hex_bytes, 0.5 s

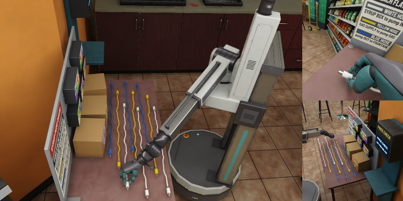R -47 1309 802, -11 93 -35, -99 -14 -8, 11, tips 17 35 122, 23 61 123, 6 59 123, -8 29 68, -17 30 59. Base. Camera 2095, 4 66 75, 100 -6 0

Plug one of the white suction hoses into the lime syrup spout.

84985723572371AA47FFF80881E7EE8038057FF7F98008027F78027CD8038047EF800800800
